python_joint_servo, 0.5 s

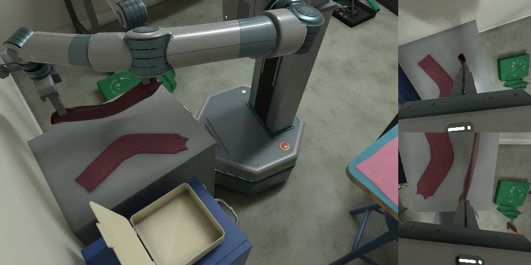R joints 100 15 -96 114 -83 85 -85, 478 4 144, 1 -3 -100, 6 -100 3, 2. L joints 101 4 -111 50 113 -80 46, 767 21 145, 0 -4 -100, 6 -100 4, 3. Torso joints 477. Base. Camera 618 797 893, -23 -55 -81, -91 41 -2
right.servo_j([1.748, 0.269, -1.682, 1.995, -1.446, 1.479, -1.491])
right.gripper.move(0.002)
left.servo_j([1.764, 0.064, -1.945, 0.872, 1.977, -1.393, 0.796])
left.gripper.move(0.003)
torso.move(0.477)
base.move(0.000, 0.000, 0.000)

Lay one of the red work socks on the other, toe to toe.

right.servo_j([1.767, 0.157, -1.675, 1.907, -1.412, 1.477, -1.461])
right.gripper.move(0.000)
left.servo_j([1.786, 0.162, -1.936, 0.969, 1.959, -1.395, 0.783])
left.gripper.move(0.001)
